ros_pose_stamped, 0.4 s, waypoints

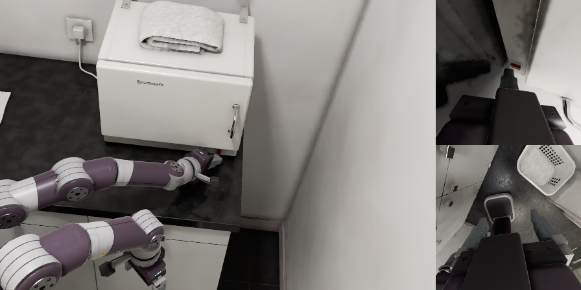R 373 -181 1062, 0 0 -100, 0 -100 0, 94. L 809 39 974, 90 9 -43, 43 3 90, 0. Camera 23 -641 2221, 50 43 -75, 74 -66 11
right_pose: {position: {x: 0.3725, y: -0.1813, z: 1.0617}, orientation: {x: -1.000, y: 0.000, z: 0.001, w: 0.000}}
right_gripper: {position: 0.0940}
left_pose: {position: {x: 0.8086, y: 0.0387, z: 0.9739}, orientation: {x: 0.573, y: 0.623, z: 0.397, w: 0.356}}
left_gripper: {position: 0.0000}

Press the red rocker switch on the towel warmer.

right_pose: {position: {x: 0.3714, y: -0.1815, z: 1.0620}, orientation: {x: -1.000, y: 0.000, z: 0.001, w: 0.000}}
left_pose: {position: {x: 0.8180, y: 0.0464, z: 0.9744}, orientation: {x: 0.573, y: 0.621, z: 0.398, w: 0.358}}
